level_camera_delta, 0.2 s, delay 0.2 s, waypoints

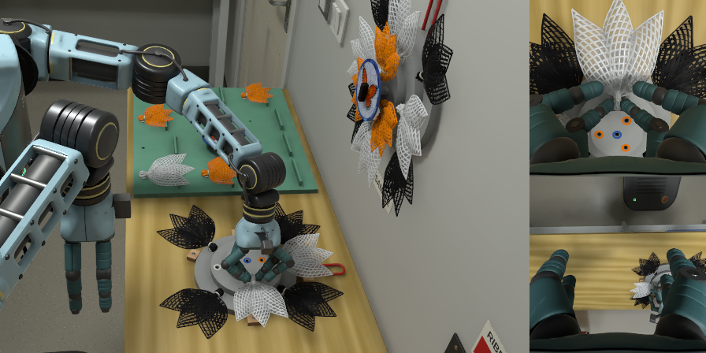R -167 625 559, 0 100 0, -16 0 99, 112, tips 19 -66 131, 19 66 131, -19 66 131, -19 -66 131. L 77 862 764, 5 95 -30, -99 -1 -17, 28, tips 19 22 109, 19 -22 109, -19 -11 130, -19 10 130. Base. Camera 926, 7 62 78, 99 -11 0

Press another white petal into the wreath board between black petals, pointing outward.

R500500500 L500500502500499499499t500500500i500501500m500512495r500488495 B500500500
